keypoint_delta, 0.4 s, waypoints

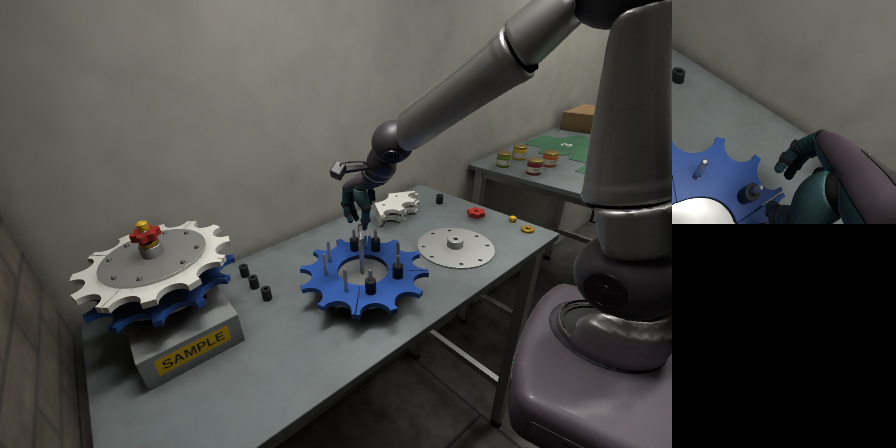R 19 392 723, 0 100 1, -47 -1 88, 32, tips 15 23 124, 24 70 126, 7 70 125, -10 41 62, -21 39 56. Base. Camera 1374, -4 48 88, 100 8 0

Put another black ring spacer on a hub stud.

R606518625503500496499500504t500500500i500500500m500500500r500500503l500500504 B500500500
